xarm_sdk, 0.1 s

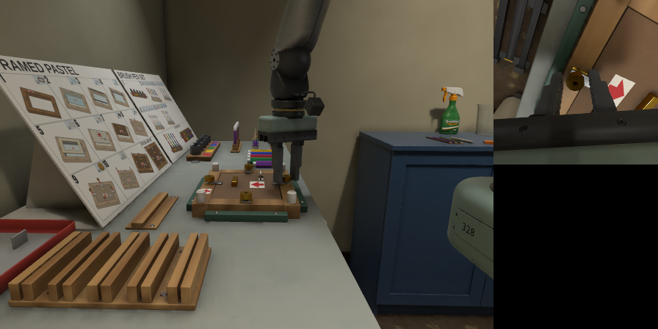R 326 -302 45, 0 0 -100, 87 49 0, 30. Base. Camera 392 326 219, 2 -97 -23, -100 -2 0
arm.set_servo_cartesian([325.7, -302.2, 44.8, 180.0, -0.1, 119.6])
arm.set_gripper_position(235)
base.move(0.0, 0.0, 0.0)

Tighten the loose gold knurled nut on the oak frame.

arm.set_servo_cartesian([325.7, -302.2, 45.9, 180.0, -0.1, 148.1])
